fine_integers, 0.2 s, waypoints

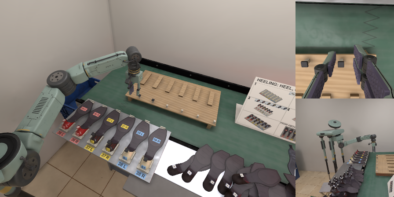R 842 73 140, -1 -1 -100, -32 95 0, 32. Base. Camera 365 -450 783, 54 47 -70, 68 -73 3
84204,7310,13970,5144,-30849,92,3219,0,0,0

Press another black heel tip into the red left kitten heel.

87859,7796,12670,5203,-30986,50,3219,-3,-2,0
